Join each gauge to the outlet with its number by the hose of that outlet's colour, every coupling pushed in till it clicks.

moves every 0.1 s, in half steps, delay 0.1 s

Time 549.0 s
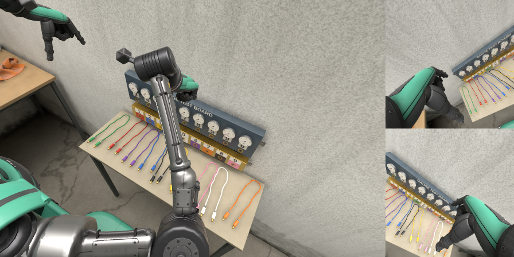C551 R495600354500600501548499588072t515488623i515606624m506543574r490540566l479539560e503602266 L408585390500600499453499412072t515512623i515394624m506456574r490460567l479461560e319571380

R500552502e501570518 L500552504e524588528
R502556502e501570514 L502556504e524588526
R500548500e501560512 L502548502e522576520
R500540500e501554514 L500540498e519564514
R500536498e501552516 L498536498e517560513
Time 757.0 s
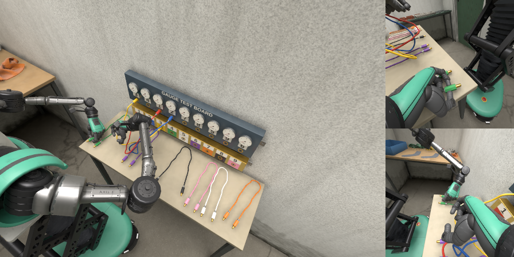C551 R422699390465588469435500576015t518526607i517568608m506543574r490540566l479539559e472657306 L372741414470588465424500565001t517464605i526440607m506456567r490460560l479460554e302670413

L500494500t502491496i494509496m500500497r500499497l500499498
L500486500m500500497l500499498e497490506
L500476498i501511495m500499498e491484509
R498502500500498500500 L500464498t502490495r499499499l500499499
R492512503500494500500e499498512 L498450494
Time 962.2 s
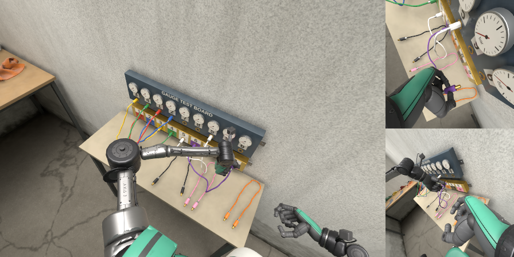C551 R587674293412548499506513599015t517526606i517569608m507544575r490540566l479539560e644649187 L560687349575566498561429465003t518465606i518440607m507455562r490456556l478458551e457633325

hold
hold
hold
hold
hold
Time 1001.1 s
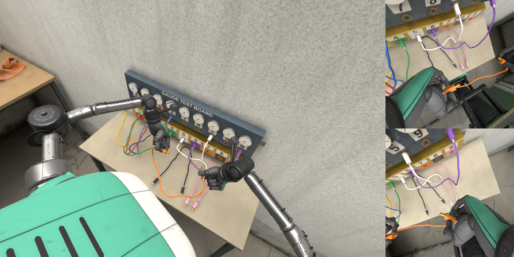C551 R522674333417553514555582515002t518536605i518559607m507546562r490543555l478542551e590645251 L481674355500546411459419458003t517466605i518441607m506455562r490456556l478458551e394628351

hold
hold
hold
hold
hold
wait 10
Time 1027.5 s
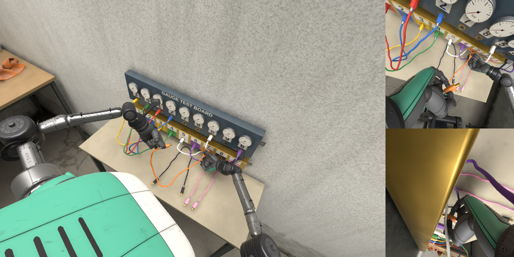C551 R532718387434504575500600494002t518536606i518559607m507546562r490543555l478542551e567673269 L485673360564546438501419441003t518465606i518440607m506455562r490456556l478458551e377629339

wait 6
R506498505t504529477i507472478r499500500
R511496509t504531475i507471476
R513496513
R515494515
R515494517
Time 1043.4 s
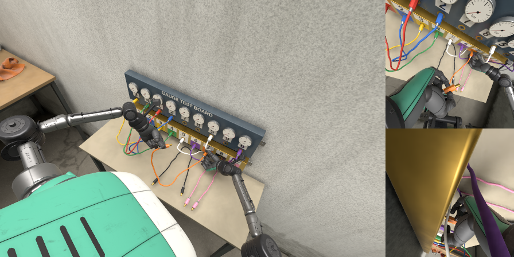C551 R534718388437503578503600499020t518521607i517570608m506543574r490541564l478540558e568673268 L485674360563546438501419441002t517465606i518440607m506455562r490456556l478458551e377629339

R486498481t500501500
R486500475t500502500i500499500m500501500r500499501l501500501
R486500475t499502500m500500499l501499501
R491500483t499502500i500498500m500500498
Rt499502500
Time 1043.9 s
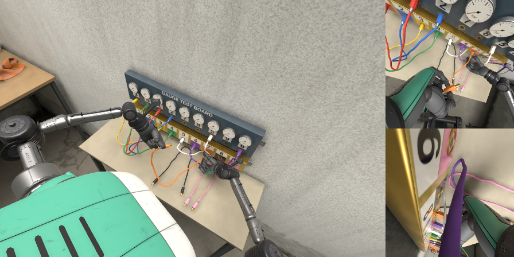C551 R531718383437503578503600499018t518524607i517570608m506544576r490540566l479539560e570674263 L485674360563546438501419441002t517465606i518440607m506455562r490456556l478458551e377629339

Ri500499500m500500498
Rt499501500i500499500
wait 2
Rt500502500i500497500
R500498500t501504500i501495500
Ri501495500
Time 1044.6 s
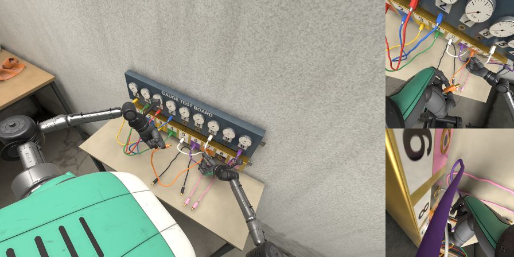C551 R531718383437503578503600499011t517528607i517565608m506544574r490540566l479539560e570674263 L485674360563546438501419441002t517465606i518440607m506455562r490456556l478458551e377629339

Rt500503500i500495500
Rt500502500i500495500
Rt500502500i500495500
Rt500502500i501495500
Rt500503500i501495500
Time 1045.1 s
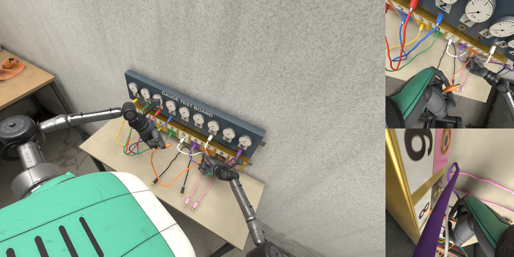C551 R531718383437503578503600499003t517533607i518558608m506544574r490540566l479539560e570674263 L485674360563546438501419441002t517465606i518440607m506455562r490456556l478458551e377629339

Rt500503500i500495500
Rt500504500i500499500 Lt503490496i502511494
Rt500499499i500499499
Rt502513492i503486491m500500499r500501499l500501498
Rt504524483i506476481m500500497r500500497l500500497
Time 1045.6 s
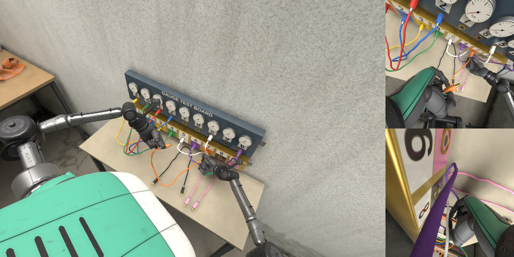C551 R531718383437503578503600499000t517536605i519553607m506544573r490540565l479539559e570674263 L485674360563546438501419441003t518465606i518440607m506455562r490456556l478458551e377629339

Rt506531475i508472473m500500497l501500497
Rm500500497r500500497l501500497
Ri507472474m500500497r500500497
Rt506530476m500500497r500500497l500500498
Rt506530475m500500497r500500497l500500498
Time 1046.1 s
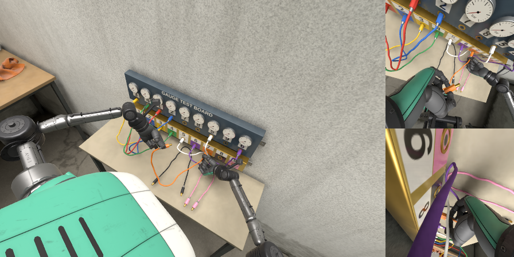C551 R530718383437503578503600499000t517538605i519554607m506544568r490540560l479539555e570674263 L485673360563546438501419441003t518465606i518440607m506455562r490456556l478458551e377629339

Ri508470473m500500497l500501498
Rm500500497r500501497l500501498
hold
R502498504m500501498l500501498
R505496508m500501498r499501499
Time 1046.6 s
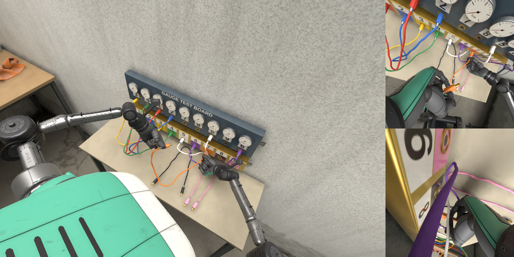C551 R531718383437503578503600499000t517539605i519555607m506544564r490541557l479541552e570674263 L485673360563546438501419441003t518465606i518440607m506455562r490456556l478458551e377629339

R507496511
R509494515
R511494517r500502499l500501500
R514494519
R516492521
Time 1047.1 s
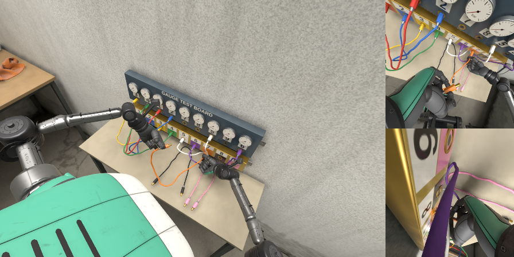C551 R531718383437503578503600499000t517540605i519556607m506545563r490543556l478542551e570674265 L485673360564546438501419441003t518465606i518440607m506455562r490456556l478458551e377629339

R518492525
R518492527
R516492525
hold
hold
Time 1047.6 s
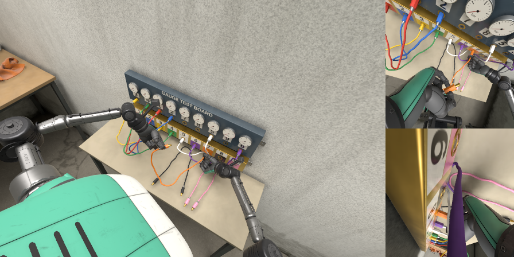C551 R532717385437503578503600498000t515541604i519557607m506545563r490543556l478542551e569673266 L485673359564546438501419441003t518465606i518440607m506455562r490456556l478458551e377629339

Rt508526478
hold
hold
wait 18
R511496517 L505502512500490504500
R509498511t507522484i507471479m500500501r500500501l501499501 L505500518502480506500
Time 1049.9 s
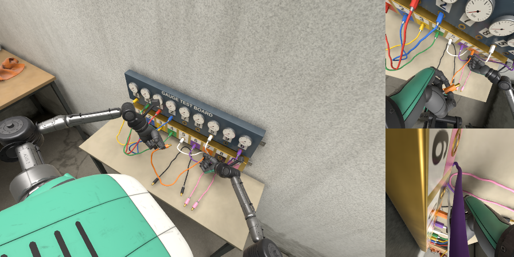C551 R532717385437503578503600498000t515541604i519557607m506545563r490543556l478542551e569673266 L485673360565547440503419441003t518465606i518440607m506455562r490456556l478458551e377629339

R505498508t505506495i503487492m500499505r500497503l501498503 L508496525505470508500
R502500504t503490502i499506500m500499509r500497506l501498504 L511494531505460512500
Rt502486504i498512501m500499508r500499505l501498506 L513492539503450516500e517484517
Rt502485505i498513501r500500504l500499505 L514490545501444516500e526480522
Rt501488502i499510501m500500502 L514494549501442518500
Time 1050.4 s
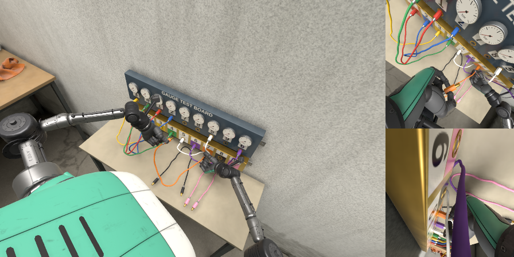C551 R532717386437503578503600499013t517528607i517567608m506543572r490540563l479539558e569674265 L488672370576556468534423445003t518465606i518440607m506455562r490456556l478458551e380627342

R498500494i499506500m500500502r500500502l500500502 L516506549501444518500
R496498478t501496499r500500502 L520524549499452514500t501488494i502512493
R495496458500498498500t500498499i500501500r500500502 L520542549499464510500t501489495i502512494
R491488437500492494500t500500499i500499500e542488452 L517550541498478506500i502511494
R483478421497486490500t499501499r500500501 L515550531498486504500t502487494i503513493
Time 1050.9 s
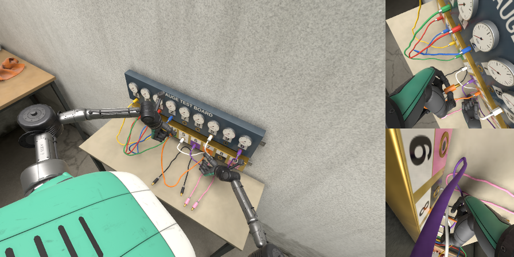C551 R530716376435505576506600499021t518521607i517571608m506543574r490540566l479539560e574673259 L493681384575566496560429463003t518465606i518440607m506455562r490456556l478458551e391626350

R475462414497476482500t499502499i500498500 L512542521t502485492i503516491e525506514
R469446416498466476500t499503500i500497500 L509532515i502515491r500500499e517500509
R466436427498456470500t500503500 L503518510502498500500t503485492i500516490
R467430439499450464500 Lt503489495i500512493
R468430450503448462500t500502500 Lt503490496i500511494
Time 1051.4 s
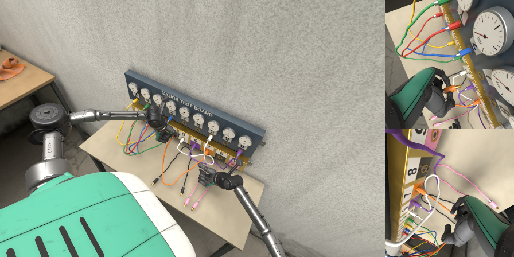C551 R522704357419522555527596501016t517525606i517569608m506543574r490540566l479539560e584663252 L494687387575566499562429465002t517465606i520441607m506455562r490456556l478458551e395627351

R471426460507448461500 L500498500
R475426466511446461500
R477426470515444461500
R482428473521444462500e508452521
R488428475523446466500e509452515
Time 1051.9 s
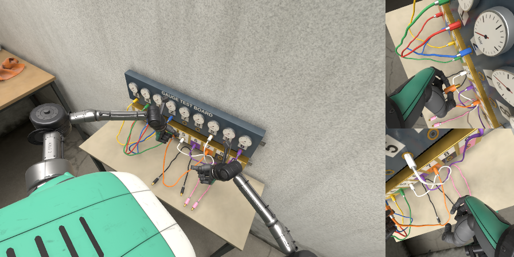C551 R516687347414548519552580530015t517526606i517568608m506543574r490540566l479539560e587652257 L495687387575566499562429465003t518465606i519441608m506455562r490456555l478458551e395627352

R496432474527448468500
R500436474532448469500
R504438476536446473500
R510442477538446477500
R516452477539448483500
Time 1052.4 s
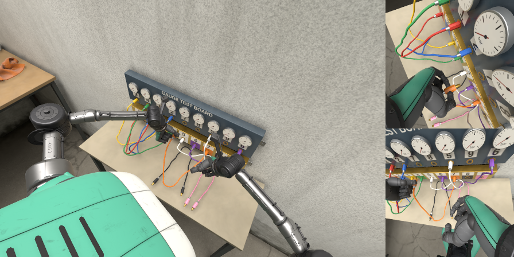C551 R517670339428570497543548577015t517526606i517568608m506543574r490540566l479539560e590643255 L494687387575566499561429465003t518465606i519441607m506455562r490456555l478458551e395627352

R522462478539452487500
R527480484538456493500
R527496490536460497500
R528518498528468500500
R524534502520478500500
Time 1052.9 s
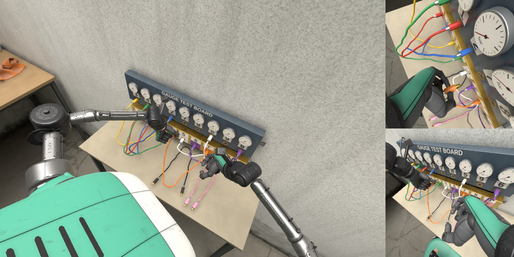C551 R524669336434575495515520597015t517526606i517568608m506543574r490540566l479539560e593645242 L494687387575566499561429465003t518465606i519441607m506455562r490456555l478458551e395627352

R519540506510488501500
R511536507
R504522506502498500500
hold
hold
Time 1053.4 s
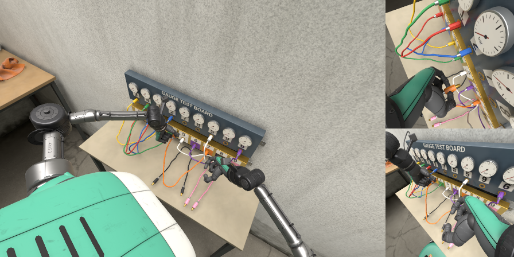C551 R526675338434575495511516598015t517526606i517568608m506543574r490540566l479539560e592648240 L494687387575566499562429465003t518465606i519441607m506455562r490456555l478458551e395627351

hold
L509498515498502502500
L517498531498504502500
L521498538498504502500
L519500537498504500500
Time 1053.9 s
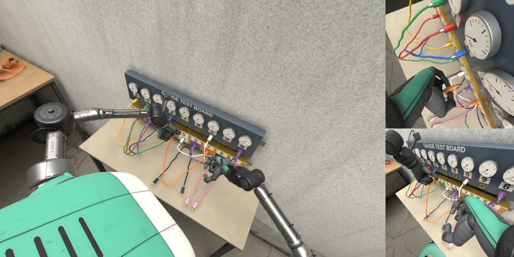C551 R526675338434575495511516598015t517526606i517568608m506543574r490540566l479539560e592648240 L497687392574567496561430464003t518465606i519441607m506455562r490456555l478458551e399627353

L517498533498504500500
L514498529498502500500
L512496523
L510498519500500502500
L507500513
